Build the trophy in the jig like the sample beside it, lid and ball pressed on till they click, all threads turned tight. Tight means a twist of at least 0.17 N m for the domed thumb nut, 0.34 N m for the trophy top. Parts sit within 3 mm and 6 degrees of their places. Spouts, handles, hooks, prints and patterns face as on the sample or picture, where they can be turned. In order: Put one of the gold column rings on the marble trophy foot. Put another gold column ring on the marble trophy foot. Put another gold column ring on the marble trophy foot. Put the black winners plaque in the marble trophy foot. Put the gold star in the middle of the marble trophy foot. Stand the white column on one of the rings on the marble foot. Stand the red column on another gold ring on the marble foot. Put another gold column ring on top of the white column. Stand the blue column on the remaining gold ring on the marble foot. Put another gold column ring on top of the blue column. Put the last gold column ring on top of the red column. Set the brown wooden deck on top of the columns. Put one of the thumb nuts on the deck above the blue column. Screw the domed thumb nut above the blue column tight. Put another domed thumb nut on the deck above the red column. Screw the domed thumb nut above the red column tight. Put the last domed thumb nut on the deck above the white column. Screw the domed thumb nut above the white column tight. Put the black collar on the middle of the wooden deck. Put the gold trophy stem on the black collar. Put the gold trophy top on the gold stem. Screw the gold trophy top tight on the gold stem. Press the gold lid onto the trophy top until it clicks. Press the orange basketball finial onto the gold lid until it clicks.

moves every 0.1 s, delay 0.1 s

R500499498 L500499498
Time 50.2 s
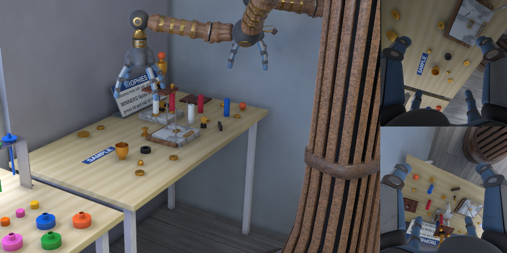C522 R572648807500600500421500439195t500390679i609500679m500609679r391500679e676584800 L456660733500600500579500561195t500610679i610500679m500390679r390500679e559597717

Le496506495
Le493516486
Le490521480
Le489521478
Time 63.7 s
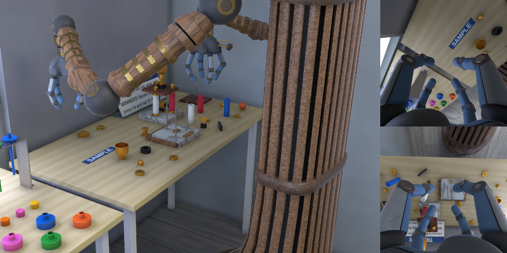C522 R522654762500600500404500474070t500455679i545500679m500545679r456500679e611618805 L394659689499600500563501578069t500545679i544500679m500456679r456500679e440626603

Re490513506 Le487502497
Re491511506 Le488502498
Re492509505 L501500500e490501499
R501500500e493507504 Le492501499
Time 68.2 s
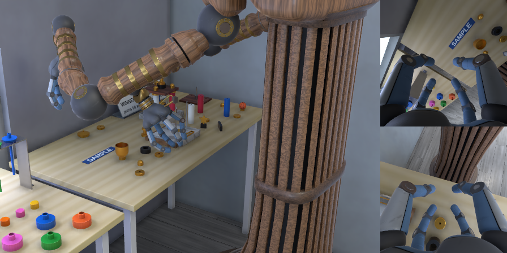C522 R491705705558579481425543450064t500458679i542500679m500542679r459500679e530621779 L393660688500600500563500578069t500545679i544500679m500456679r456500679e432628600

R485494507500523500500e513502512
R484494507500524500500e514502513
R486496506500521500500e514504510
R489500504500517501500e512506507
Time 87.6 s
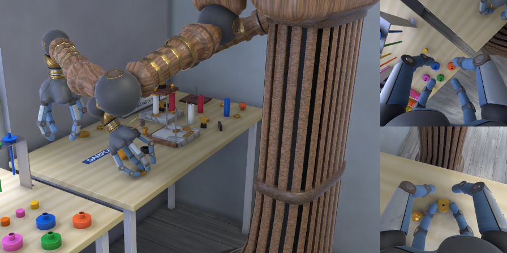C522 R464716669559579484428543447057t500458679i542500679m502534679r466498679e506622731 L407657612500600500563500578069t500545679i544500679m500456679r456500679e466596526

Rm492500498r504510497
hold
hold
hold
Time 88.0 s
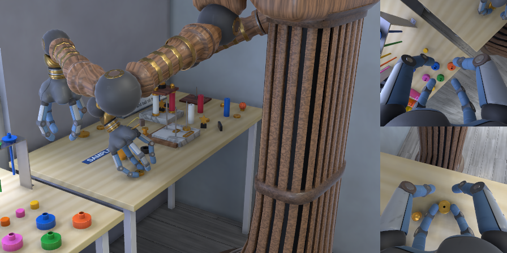C522 R464716669559579484428543446062t500458679i542500679m499540679r464503678e506622731 L407657612500600500563500578069t500545679i544500679m500456679r456500679e466596526

R502494500
R502487501
R503479507500501500500e498490513
R504475515500502500500
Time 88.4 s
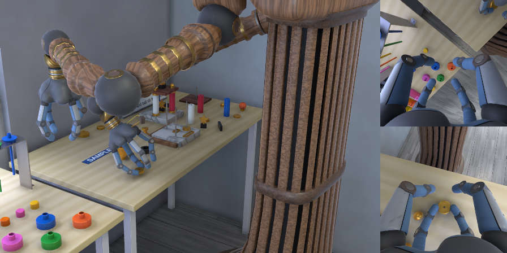C522 R464711670559579484427543447062t500458679i542500679m499540679r464503678e506620735 L407657612500600500563500578069t500545679i544500679m500456679r456500679e466596526

R507473527500504500500
R510474537500506500500
R511476544499507499500e517493547
R512478546499507499500e519493545
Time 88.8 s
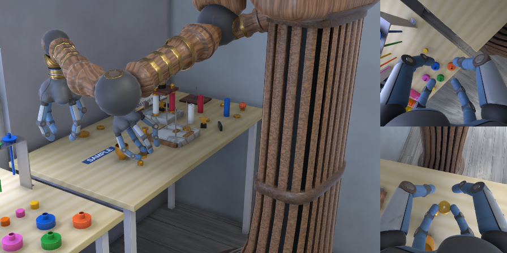C522 R467700685557580479423543453062t500458679i542500679m499540679r464503678e511616756 L407657612500600500563500578069t500545679i544500679m500456679r456500679e466596526

R512479546500507499500e521493542
R512479546500507499500e522493539
R511479546500507499500e523492537
R512479546500508499500e524492535
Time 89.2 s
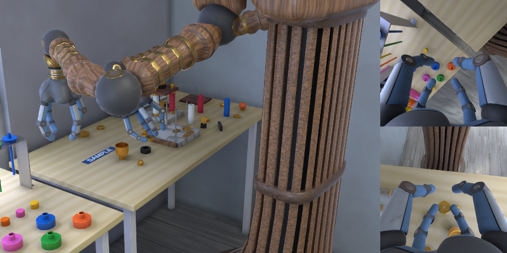C522 R472691705554580473418543462062t500458679i542500679m499540679r464503678e522613775 L407657612500600500563500578069t500545679i544500679m500456679r456500679e466596526

R512479545500508499500e524492532
R511479546500507499500e524491529
R512479546500507499500e523490527
R512479545500507499500e525490526
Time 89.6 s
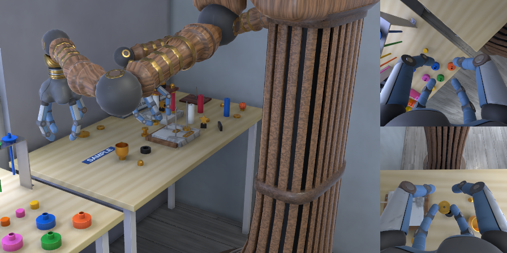C522 R476682724551579466414543472062t500458679i542500679m499540679r464503678e535609790 L407657612500600500563500578069t500545679i544500679m500456679r456500679e466596526

R511479545500507500500e525490524
R512479545500507500500e524489522
R512479546500507499500e524485521
R512480545500507499500e520474521
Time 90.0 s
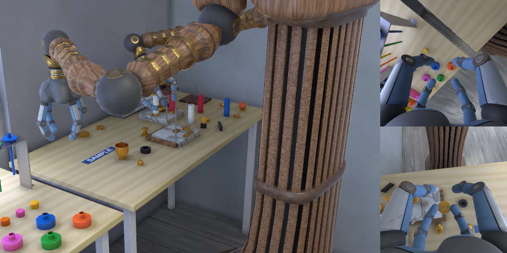C522 R480674742547579461412543480062t500458679i542500679m499540679r464503678e544605799 L407657612500600500563500578069t500545679i544500679m500456679r456500679e466596526

R511482543500507500500e519474519
R510486540500506500500e518484514
R509495532500504500500
R506504521500503500500
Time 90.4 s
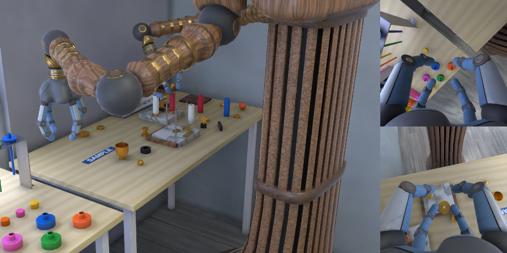C522 R484668761543579456410543490062t500458679i542500679m499540679r464503678e556596809 L407657612500600500563500578069t500545679i544500679m500456679r456500679e466596526

R503510510
R502511503
R501507500
hold
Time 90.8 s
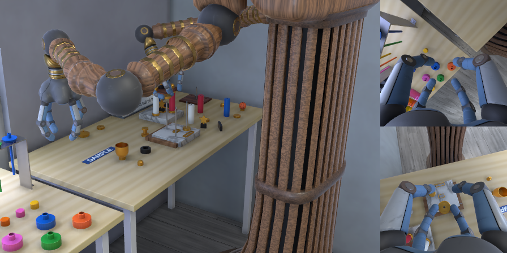C522 R485672764543579456410543491062t500458679i542500679m499540679r464503678e557598809 L407657612500600500563500578069t500545679i544500679m500456679r456500679e466596526

hold
R502499500
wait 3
R501500501
R502502501499500501500
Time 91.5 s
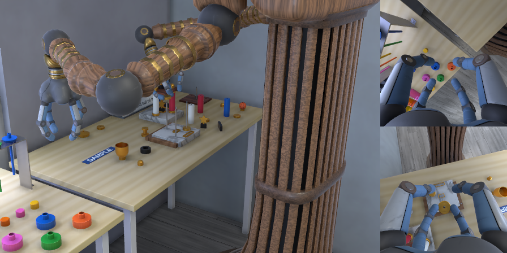C522 R484672764542579456410543491062t500458679i542500679m499540679r464503678e557598809 L407657612500600500563500578069t500545679i544500679m500456679r456500679e466596526

R502504501498500501500
R502505501
R502505501499500501500
R502505501
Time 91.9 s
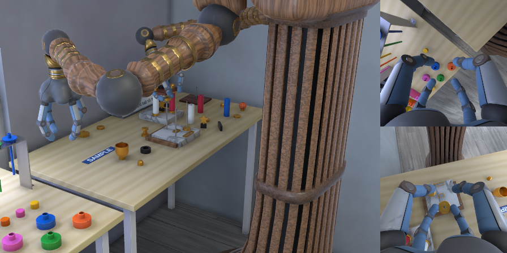C522 R485674764542579454410542490062t500458679i542500679m499540679r464503678e558600809 L407657612500600500563500578069t500545679i544500679m500456679r456500679e466596526

R502505501
R501505500
hold
hold
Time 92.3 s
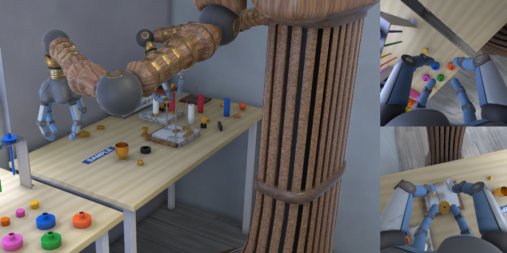C522 R485676764541579454410542490063t500458679i542500679m499541679r464503678e558602808 L407657612500600500563500578069t500545679i544500679m500456679r456500679e466596526

R502500500
R502503500
R502508500e498501498
R501515501e496505496
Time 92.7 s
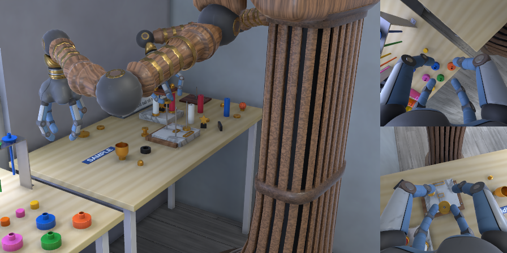C522 R485678764541579454410541490062t500458679i542500679m499540679r465503678e558602808 L407657612500600500563500578069t500545679i544500679m500456679r456500679e466596526

R501522501e496511494
R501531500e495516492
R502537499e494519490
R502539499e494519489
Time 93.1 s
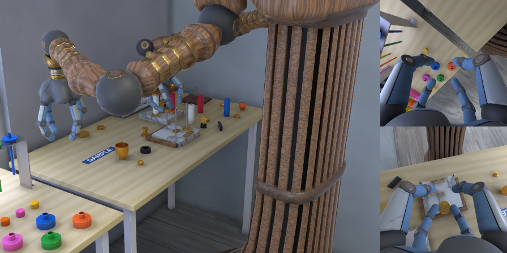C522 R485691765542578454410542489063t500458679i542500679m499541679r465503678e556608805 L407657612500600500563500578069t500545679i544500679m500456679r456500679e466596526

R501538500e494516489
R501533501e494516489
R502525500e495512491
R501517500e496507494
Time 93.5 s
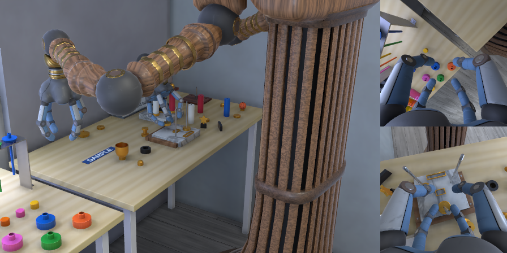C522 R485706765542578454410542489063t500458679i542500679m499541679r465503678e554615801 L407657612500600500563500578069t500545679i544500679m500456679r456500679e466596526

R501510500e497506495
R501504500e498502497
R501500500500500501500
hold
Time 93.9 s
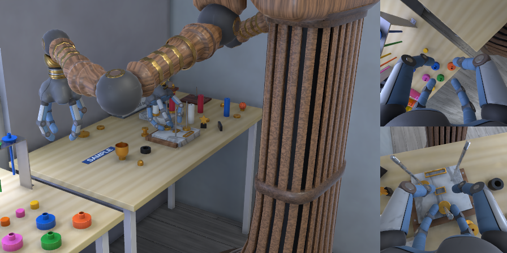C522 R485709765541579454410541490063t500458679i542500679m499541679r465503678e554616800 L407657612500600500563500578069t500545679i544500679m500456679r456500679e466596526

hold
Rm503503500r492500499
Rm504504500r493500499
Rm504505499r493500498
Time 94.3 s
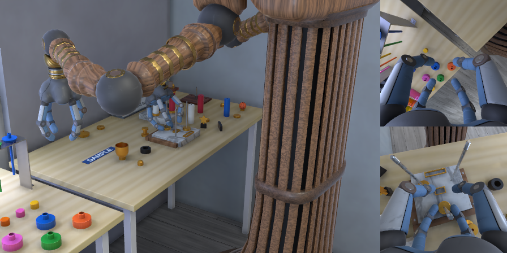C522 R485709764541579454409541490065t500458679i542500679m501543679r460503677e554616800 L407657612500600500563500578069t500545679i544500679m500456679r456500679e466596526

Rm501502500r494499500
Rm498499500r498499501
Rr500499503
R502500500m498498500r503499502
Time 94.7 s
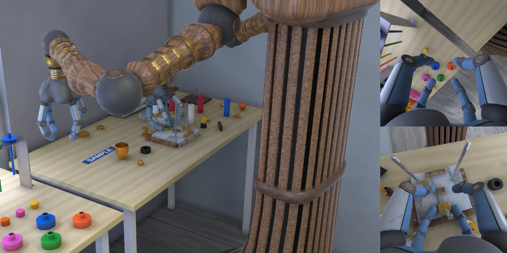C522 R485709765541579454409541490066t500458679i542500679m501544679r457502677e554616800 L407657612500600500563500578069t500545679i544500679m500456679r456500679e466596526

Rr504499502
Rr502500502
Rr499501502
Rr496502500
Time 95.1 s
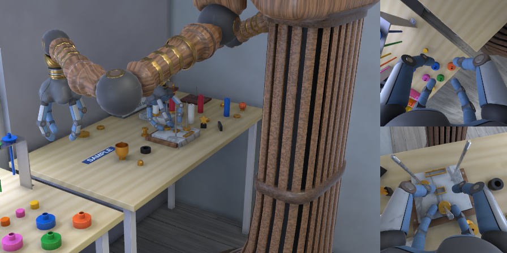C522 R485709765541579454409541490065t500458679i542500679m500543679r461501679e554616800 L407657612500600500563500578069t500545679i544500679m500456679r456500679e466596526

Rr492503499
Rr493503498
R501497500r498498501
R501491501m500499500r499497502
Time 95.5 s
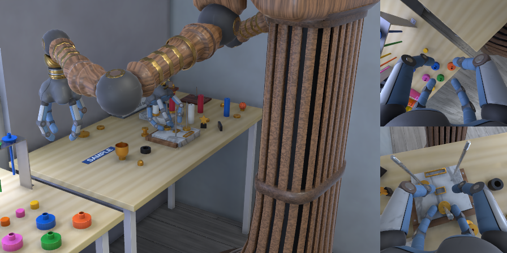C522 R485708764541579454409541490065t500458679i542500679m500543679r457502678e554616800 L407657612500600500563500578069t500545679i544500679m500456679r456500679e466596526

R501480501
R501466500r501499500e503483509
R502456499r501500500e503479511
R502450500e503477511
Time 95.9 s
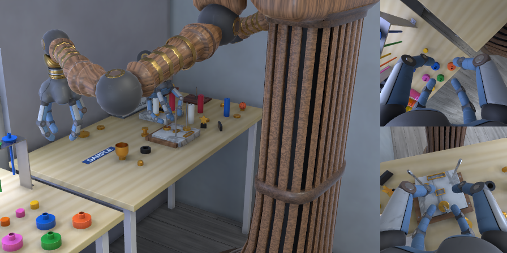C522 R485695764541579454409541490064t500458679i542500679m500542679r457500679e556610805 L407657612500600500563500578069t500545679i544500679m500456679r456500679e466596526

R502448501e502476510
R503447502499498499500e500475508
R505454504499494499500e496477505
R508465507499489499500e490472503
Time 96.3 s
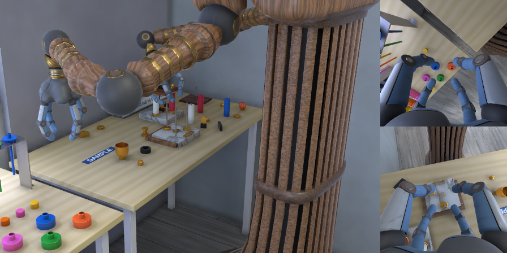C522 R486673766542579456410541486064t500458679i542500679m500542679r458500679e558599809 L407657612500600500563500578069t500545679i544500679m500456679r456500679e466596526

R512478511500483499500e484464501
R515489516500477500500e483462499
R518496519500473500500e481467496
R520499521500470499500e484467495
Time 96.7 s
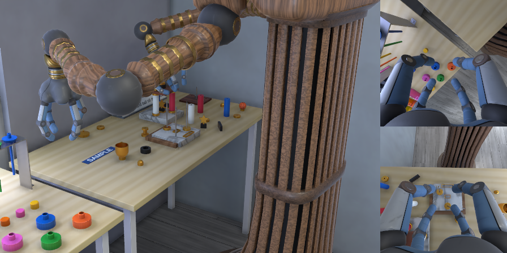C522 R492667773554579472419541458064t500458679i542500679m500542679r458500679e553583810 L407657612500600500563500578069t500545679i544500679m500456679r456500679e466596526

R522499521501469499500e483463494
R522499521501469500500e490469497
R522499522501469500500e498478499
R523500521501468500500e502486501
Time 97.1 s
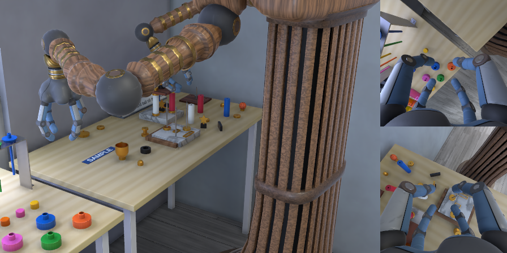C522 R501667783561579500447542426064t500458679i542500679m500542679r458500679e550570809 L407657612500600500563500578069t500545679i544500679m500456679r456500679e466596526

R523499521501468500500e507485503
R523499521501469500500e512484505
R523499522501469500500e515482506
R523499521501469500500e516483506
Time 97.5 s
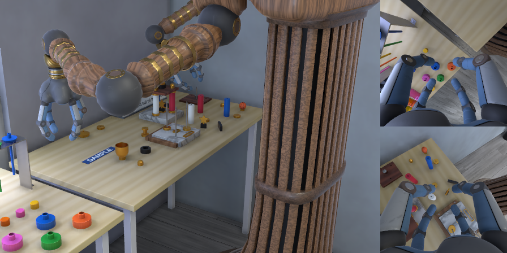C522 R510667794554579530487542410064t500458679i542500679m500542679r458500679e556562811 L407657612500600500563500578069t500545679i544500679m500456679r456500679e466596526

R524500521500469500500e521482507
R524500522500469500500e526482508
R524500522500469501500e534487510
R525499522501469501500e538485510
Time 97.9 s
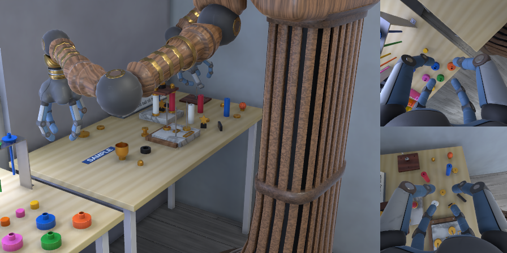C522 R519668804534579551530542415064t500458679i542500679m500542679r458500679e569554815 L407657612500600500563500578069t500545679i544500679m500456679r456500679e466596526

R525499523501469501500e541480508
R524499523500470501500e550485508
R523502521500472501500e558496509
R520506518500475501500e552500506
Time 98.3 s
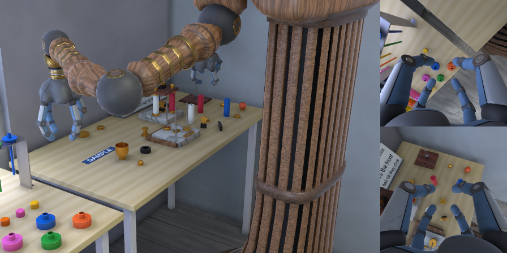C522 R527668813511579561561543434064t500458679i542500679m500542679r458500679e584548818 L407657612500600500563500578069t500545679i544500679m500456679r456500679e466596526

R516515515500480501500e547513506
R511528511500486501500e534530506
R507540506500492501500
R502546502
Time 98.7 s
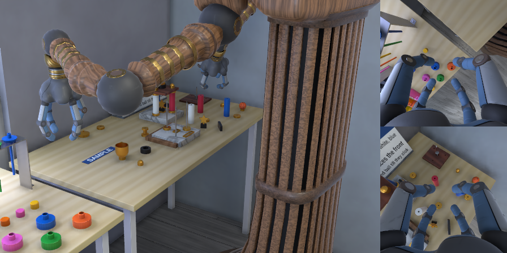C522 R533679819493579561577543453064t500458679i542500679m500542679r458500679e604558822 L407657612500600500563500578069t500545679i544500679m500456679r456500679e466596526

R498547500500499500500e494547503
R494543497e500554501
R491537496e497548499
R489533496
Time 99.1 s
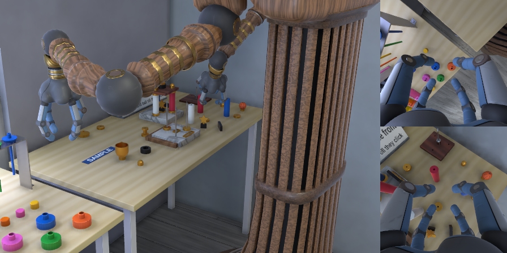C522 R530698818493579561578543454064t500458679i542500679m500542679r458500679e603578822 L407657612500600500563500578069t500545679i544500679m500456679r456500679e466596526

R489529496
R492521496e493524497
R495512498500500501500e501520497
Re504512498
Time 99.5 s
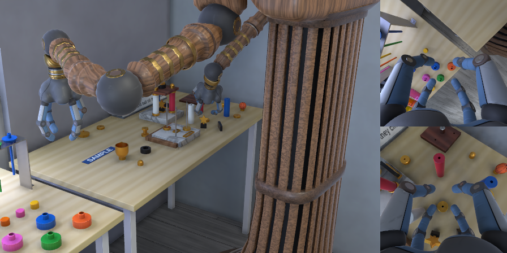C522 R526708817493579561577543454064t500458679i542500679m500542679r458500679e599589821 L407657612500600500563500578069t500545679i544500679m500456679r456500679e466596526

hold
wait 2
R501500500
hold
hold
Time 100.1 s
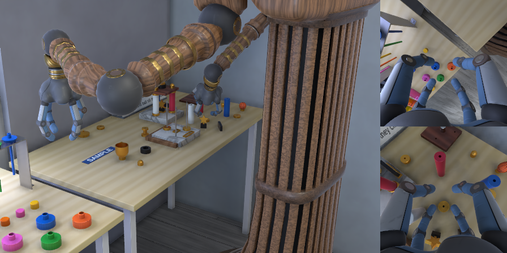C522 R526708817492579561577544454064t500458679i542500679m500542679r458500679e600590821 L407657612500600500563500578069t500545679i544500679m500456679r456500679e466596526

R501503500
R501508500
R501513499
R501515499
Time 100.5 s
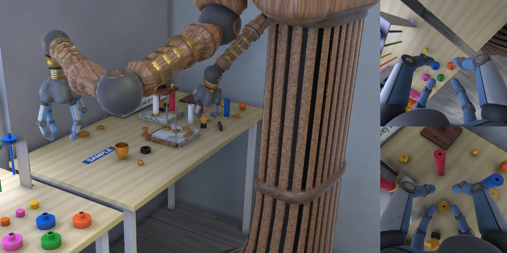C522 R526711817492579561577544454064t500458679i542500679m500542679r458500679e600593820 L407657612500600500563500578069t500545679i544500679m500456679r456500679e466596526

R501513499e501514497
R501508500e506514497
R502504500e505509498
R502501500
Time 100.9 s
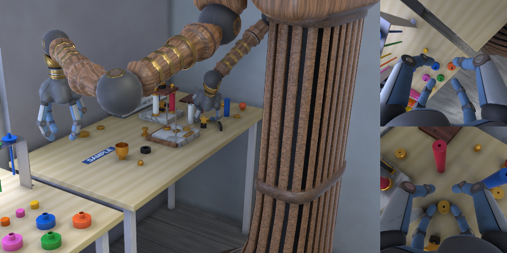C522 R526716817492579561577544454064t500458679i542500679m500542679r458499679e601598819 L407657612500600500563500578069t500545679i544500679m500456679r456500679e466596526

Rr500501500
L501499500
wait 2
Rm500493500r509501500
Rr507501501
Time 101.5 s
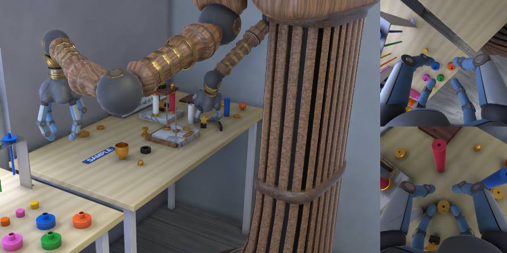C522 R526716817492579561577544454063t500458679i542500679m500540679r460500679e601598819 L407657612500600500563500578069t500545679i544500679m500456679r456500679e466596526

Rr509500500
Rm500495500
Rm498494500r507501498
Rm497492499r506502497
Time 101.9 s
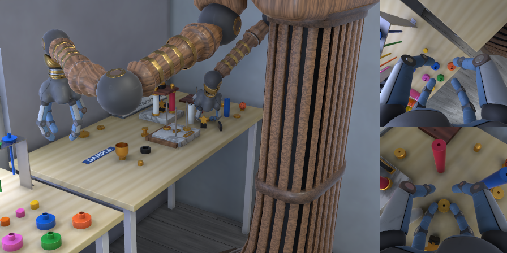C522 R526716817492579561577544454058t500458679i542500679m502536680r466498680e601598819 L407657612500600500563500578069t500545679i544500679m500456679r456500679e466596526

Rm495491498r503504497
Rm494491496r501506498
Rm493494496r500508498
hold
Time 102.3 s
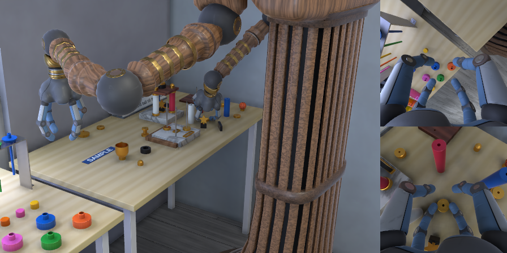C522 R526716817492579561577544454055t500458679i542500679m501533679r462500679e601598819 L407657612500600500563500578069t500545679i544500679m500456679r456500679e466596526

hold
hold
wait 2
R501500500
R500501500
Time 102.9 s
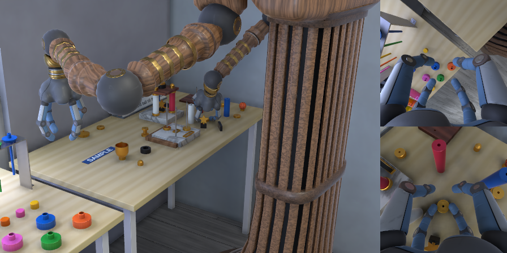C522 R526716817492579561577544454056t500458679i542500679m500534678r461501679e601598819 L407657612500600500563500578069t500545679i544500679m500456679r456500679e466596526

hold
hold
hold
R502494500
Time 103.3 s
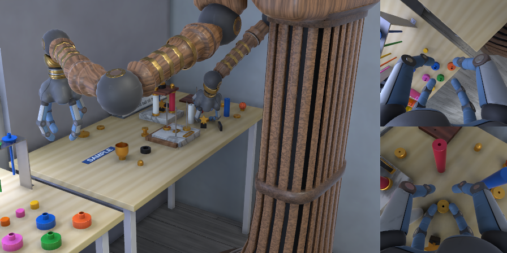C522 R525716817492579561577544454056t500458679i542500679m500534679r462501679e601598819 L407657612500600500563500578069t500545679i544500679m500456679r456500679e466596526

R502485500
R505473501
R509463502
R514456504
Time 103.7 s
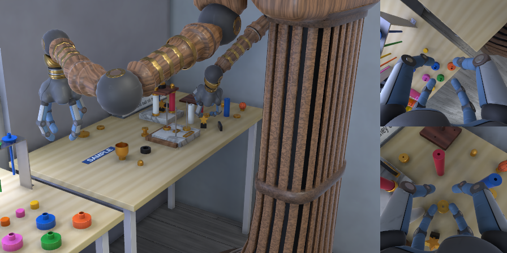C522 R527705817492579561577544454056t500458679i542500679m500534678r461502679e604590821 L407657612500600500563500578069t500545679i544500679m500456679r456500679e466596526

R517453505
R514456504
R507460500500502500500
R497467491500505500500
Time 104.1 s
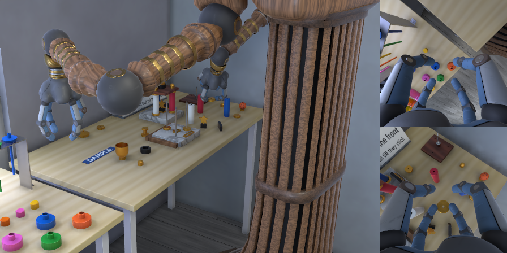C522 R532686818492579561577544453056t500458679i542500679m500534678r460502679e612574822 L407657612500600500563500578069t500545679i544500679m500456679r456500679e466596526

R489474481500509500500
R483481471500513499500
R479487463500516499500
R477491460501518499500
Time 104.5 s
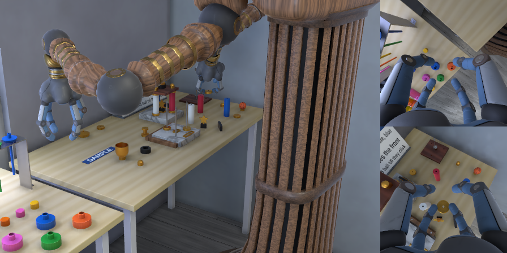C522 R526677807503579561567543440056t500458679i542500679m500534678r460502679e598577822 L407657612500600500563500578069t500545679i544500679m500456679r456500679e466596526

R476492459501519500500e432514491
R477492459500518500500e425489487
R477491460500518499500e424477482
R477491460500518499500e427473477
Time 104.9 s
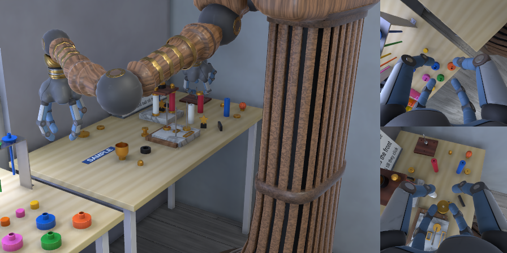C522 R517673789520579558549544424056t500458679i542500679m500534678r460502679e569576817 L407657612500600500563500578069t500545679i544500679m500456679r456500679e466596526

R476491460500518500500e432470472
R477491460500519500500e439470470
R477491460499519500500e446476468
R477491461499518500500e455485470
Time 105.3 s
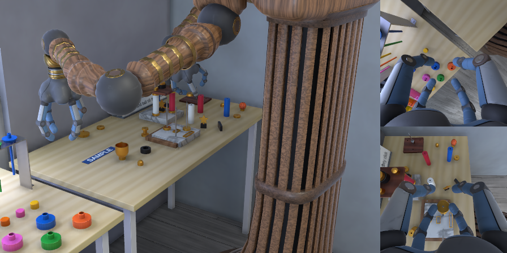C522 R507669772535578551526544414056t500458679i542500679m500534678r460502679e543564804 L407657612500600500563500578069t500545679i544500679m500456679r456500679e466596526

R478492462499518500500e465499475
R479494464499517501500e473509480
R482497467499515500500e474505479
R486503475500512500500e475498478
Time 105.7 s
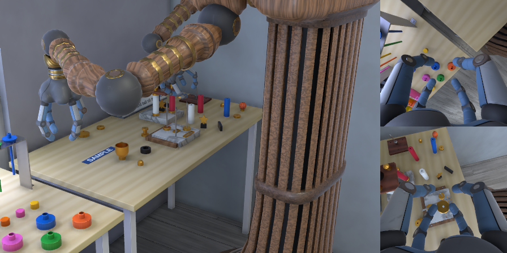C522 R498667755547579540504544410056t500458679i542500679m500534678r460502679e529564794 L407657612500600500563500578069t500545679i544500679m500456679r456500679e466596526

R491510484500508500500e482500483
R497513492
R500512498
R501507500
